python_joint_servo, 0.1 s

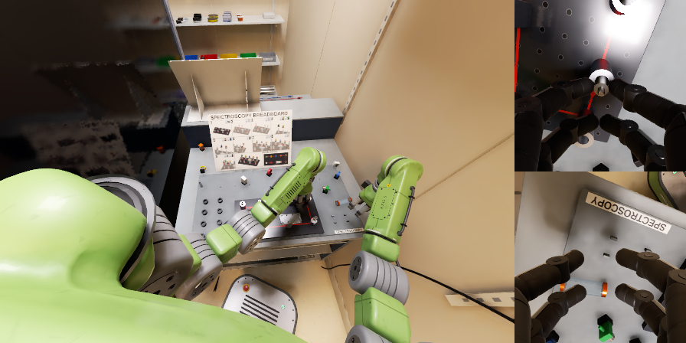R joints 5 3 55 54 121 147 -24, 549 -241 110, 0 1 -100, -77 64 0, 28, tips 18 -22 147, 18 22 147, -18 22 146, -18 -22 146. L joints -24 9 37 66 121 145 8, 518 11 82, 2 1 -100, 73 69 2, 12, tips 18 14 146, 18 -14 146, -18 -9 144, -18 7 144. Torso joints 781. Base. Camera 103 27 760, 56 24 -79, 39 -92 0
right.servo_j([0.092, 0.059, 0.956, 0.943, 2.116, 2.558, -0.424])
right.gripper.move(0.028)
right.move_thumb(0.018, -0.022, 0.147)
right.move_index(0.018, 0.022, 0.147)
right.move_middle(-0.018, 0.022, 0.146)
right.move_ring(-0.018, -0.022, 0.146)
left.servo_j([-0.410, 0.161, 0.653, 1.146, 2.112, 2.538, 0.145])
left.gripper.move(0.012)
left.move_thumb(0.018, 0.014, 0.146)
left.move_index(0.018, -0.014, 0.146)
left.move_middle(-0.018, -0.009, 0.144)
left.move_ring(-0.018, 0.007, 0.144)
torso.move(0.781)
base.move(0.000, 0.000, 0.000)

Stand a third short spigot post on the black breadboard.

right.servo_j([0.092, 0.058, 0.956, 0.944, 2.113, 2.557, -0.424])
right.move_middle(-0.018, 0.022, 0.147)
left.servo_j([-0.410, 0.157, 0.691, 1.130, 2.079, 2.579, 0.112])
left.gripper.move(0.023)
left.move_thumb(0.018, 0.021, 0.146)
left.move_index(0.018, -0.022, 0.146)
left.move_middle(-0.018, -0.018, 0.145)
left.move_ring(-0.018, 0.017, 0.145)
